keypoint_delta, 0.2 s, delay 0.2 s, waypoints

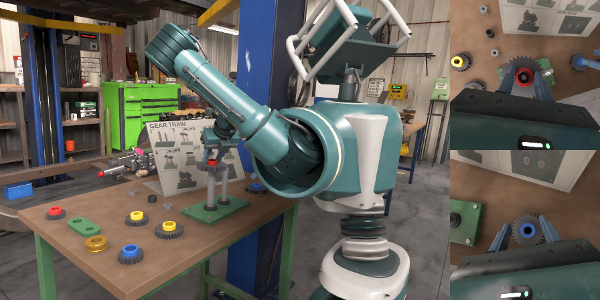R 143 373 1228, -55 81 19, 31 -1 95, 58. L -31 255 989, -26 82 51, 90 1 45, 38. Base. Camera 1305, 1 22 98, 100 -4 0

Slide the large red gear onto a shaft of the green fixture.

R501500501 L500589500490499495509499505 B500500501
